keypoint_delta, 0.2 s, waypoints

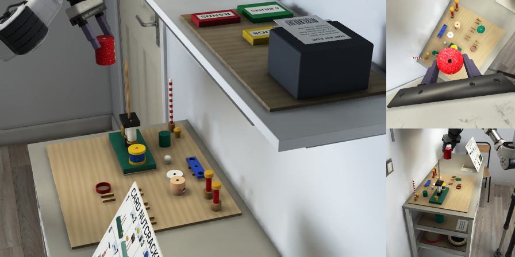R -255 645 1695, 45 87 -23, -47 1 -88, 55. Base. Camera 1044, 0 48 88, 100 1 0

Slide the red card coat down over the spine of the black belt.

R510501507498499495502499503 B500500500
